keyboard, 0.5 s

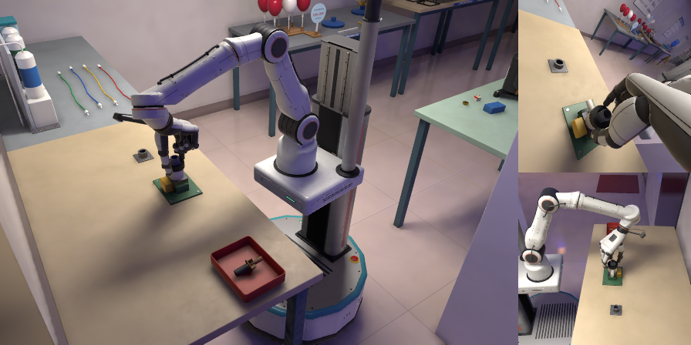R -260 761 1145, 2 100 -2, 29 1 96, 44, tips 21 22 177, 21 112 179, 9 62 104, -14 57 92, -31 56 80. Base. Camera 866, 1 57 82, 100 -1 0

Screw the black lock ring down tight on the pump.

> a1 w1 q50 j1 ring 0 0 1 little 0 0 2
